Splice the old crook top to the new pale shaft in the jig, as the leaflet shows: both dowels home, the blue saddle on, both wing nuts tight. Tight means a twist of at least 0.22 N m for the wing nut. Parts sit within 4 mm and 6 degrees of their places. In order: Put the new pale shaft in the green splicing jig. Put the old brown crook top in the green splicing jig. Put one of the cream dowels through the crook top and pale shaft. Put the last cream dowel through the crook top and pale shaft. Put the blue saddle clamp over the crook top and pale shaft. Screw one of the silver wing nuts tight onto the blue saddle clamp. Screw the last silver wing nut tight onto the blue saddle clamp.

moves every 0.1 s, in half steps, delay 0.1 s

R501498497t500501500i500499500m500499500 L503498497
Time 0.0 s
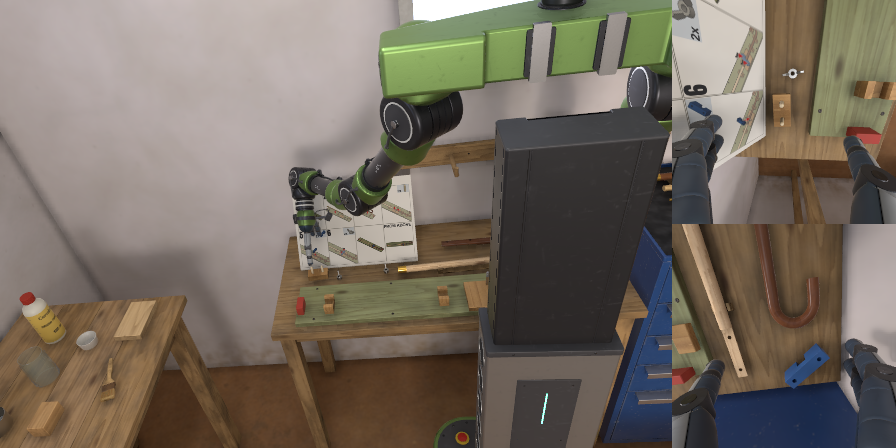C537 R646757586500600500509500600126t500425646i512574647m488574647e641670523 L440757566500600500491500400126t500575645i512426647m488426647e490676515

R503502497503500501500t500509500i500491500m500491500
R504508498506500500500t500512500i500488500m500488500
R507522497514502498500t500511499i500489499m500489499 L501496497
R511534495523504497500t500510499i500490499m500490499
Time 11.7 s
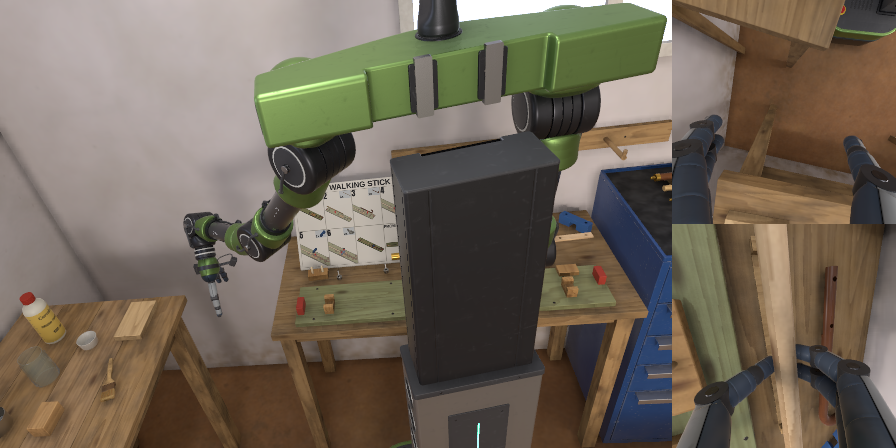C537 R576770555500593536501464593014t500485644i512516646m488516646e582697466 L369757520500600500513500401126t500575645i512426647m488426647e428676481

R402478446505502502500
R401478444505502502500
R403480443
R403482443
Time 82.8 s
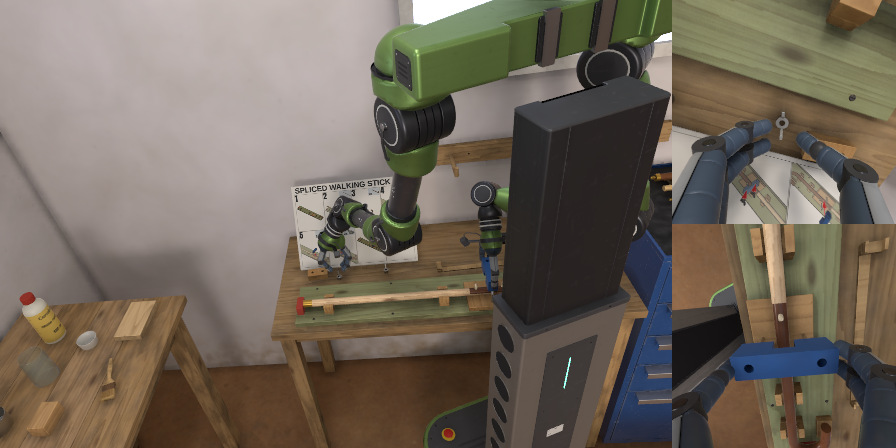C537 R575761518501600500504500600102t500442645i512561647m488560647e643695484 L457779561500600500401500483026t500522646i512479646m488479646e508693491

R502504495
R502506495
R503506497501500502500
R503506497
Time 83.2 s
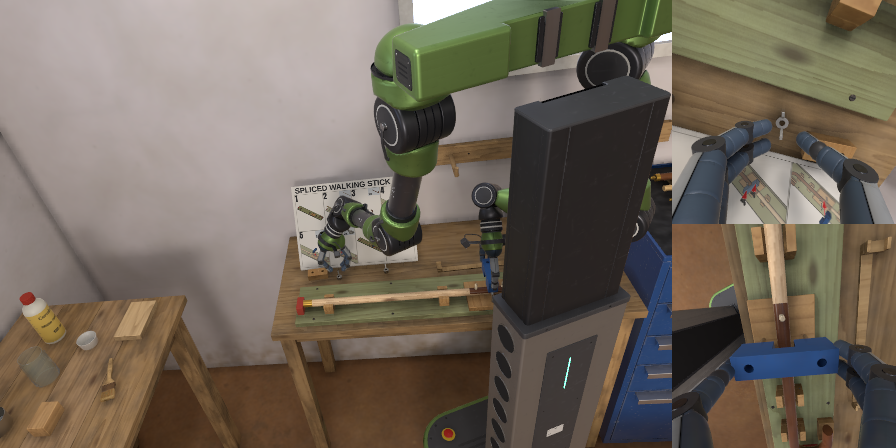C537 R575762518500600500504500600102t500442645i512561647m488560647e644695483 L457779561500600500401500483026t500522646i512479646m488479646e508693491

R502506499
R500508500
R500508500
R501508497
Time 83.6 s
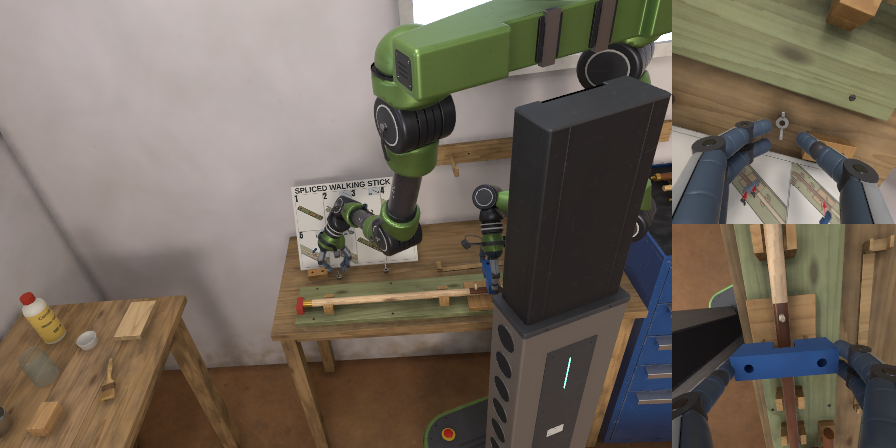C537 R575763518500600501504499600102t500442645i512561647m488560647e644695483 L457779561500600500401500483026t500522646i512479646m488479646e508693491

hold
R501502497
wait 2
R501504497
R501512497
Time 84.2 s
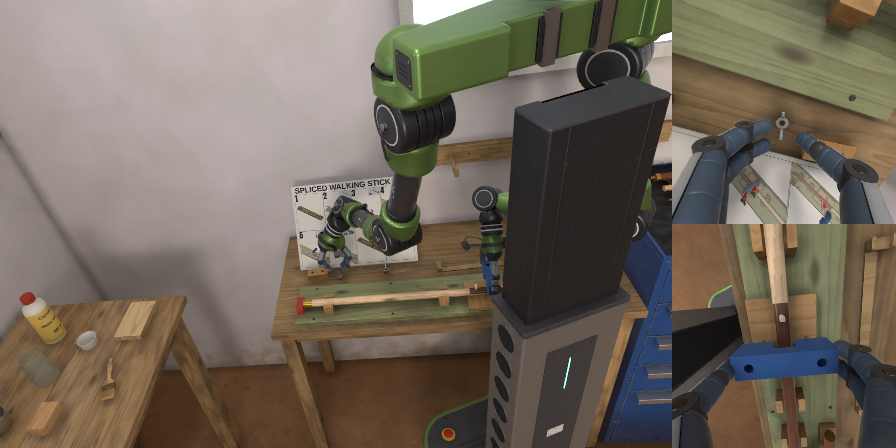C537 R575764518500600501504499600102t500442645i512561647m488560647e644695483 L457779561500600500401500483026t500522646i512479646m488479646e508693491

R501524497
R500534500
R500542500
R500542500
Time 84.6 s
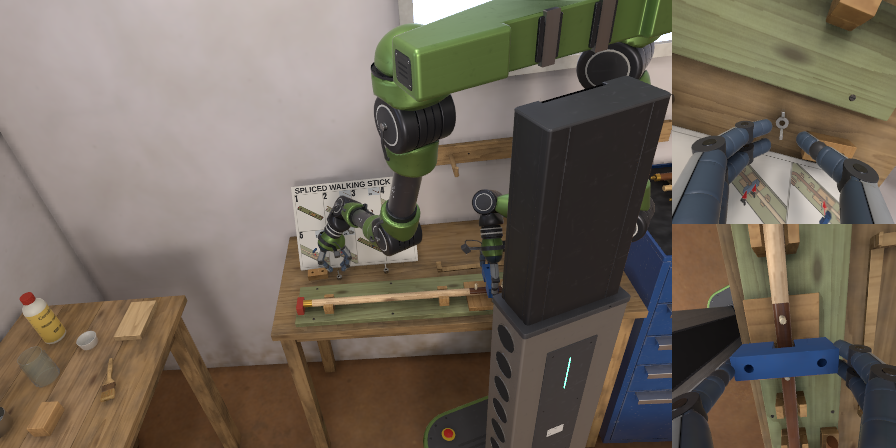C537 R575768518500600501504499600102t500442645i512561647m488560647e644695484 L457779561500600500401500483026t500522646i512479646m488479646e508693491

R501536497
R501526497t500519501i500484502m500485502
R501514497t500506501i500495501m500495501
Rt500499500i500501500m500501500
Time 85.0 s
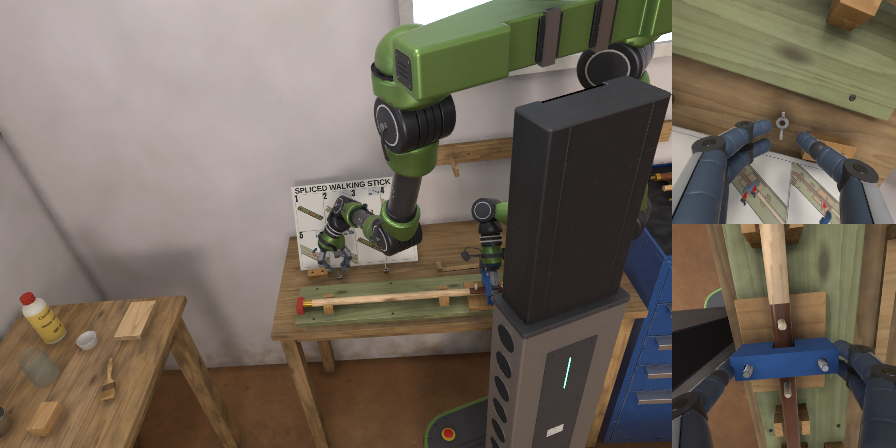C537 R575775518500600501504499600102t500441645i512561647m488560647e642695485 L457779561500600500401500483026t500522646i512479646m488479646e508693491

Rt500498500i500502500m500502500
Rt500497500i500503500m500503500
Rt500496500i500504500m500504500
Rt500490500i500507500m500507500
Rt500492500i500504500m500504500
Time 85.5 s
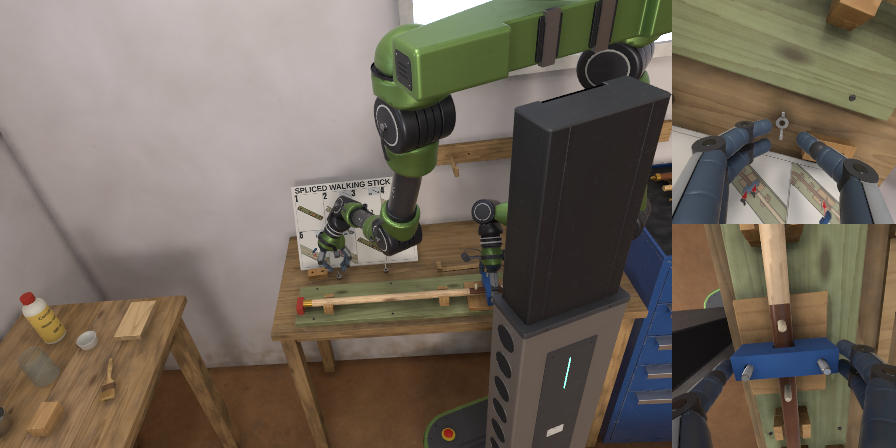C537 R575775518500600501504499600111t500437645i512565647m488565646e642695485 L457779561500600500401500483026t500522646i512479646m488479646e508693491

Rt500496500
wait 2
R502498499
R502494499
R502482499500502500500
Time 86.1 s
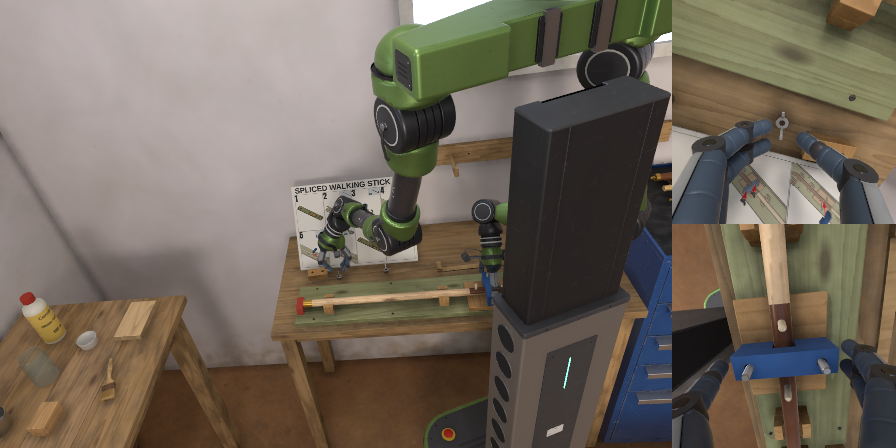C537 R575775518500600501504499600123t500430645i512569647m488569646e642695485 L457779561500600500401500483026t500522646i512479646m488479646e508693491

R502472499500504500500t500505500i500496500m500495500
R502462506500512500500t500513500i500488500m500487500
R505458511502520499500t500513500i500488500m500488500
R508458518502532499500t500513500i500489500m500488500
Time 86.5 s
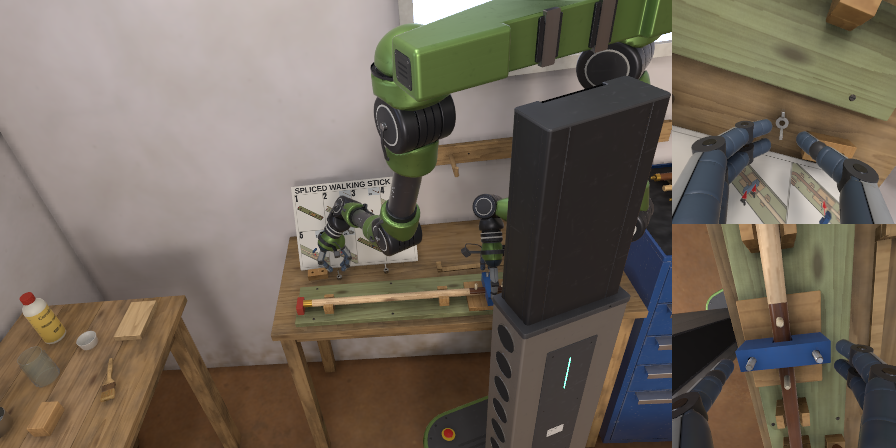C537 R575770518500600501509499600105t500439645i512561647m488560647e643695484 L457779561500600500401500483026t500522646i512479646m488479646e508693491

R510462524502540499500t500513500i500488500m500488500
R512466528500546500500t500513500i500488500m500488500
R513466531500548500500t500513500i500488500m500488500
R514466533500548500500t500505500i500489500m500495500
